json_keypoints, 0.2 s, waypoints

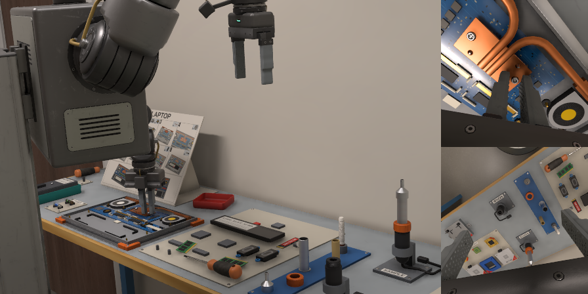R 369 -113 1292, 0 0 -100, 0 100 0, 110. L 316 560 834, 0 0 -100, 79 -62 0, 14. Base. Camera -189 -1300 1457, 37 90 -23, 92 -39 -6
{"right": {"points": [368.8, -113.5, 1411.6, 368.8, -178.4, 1291.5, 368.8, -48.4, 1291.6]}, "left": {"points": [316.3, 560.3, 953.6, 329.9, 549.5, 833.6, 302.9, 570.6, 833.5]}, "base": [0.0, 0.0, 0.000]}

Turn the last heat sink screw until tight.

{"right": {"points": [369.2, -113.8, 1411.2, 369.1, -178.7, 1291.2, 369.1, -48.7, 1291.3]}, "left": {"points": [317.2, 559.7, 953.7, 334.5, 557.1, 833.8, 300.6, 561.9, 833.7]}}
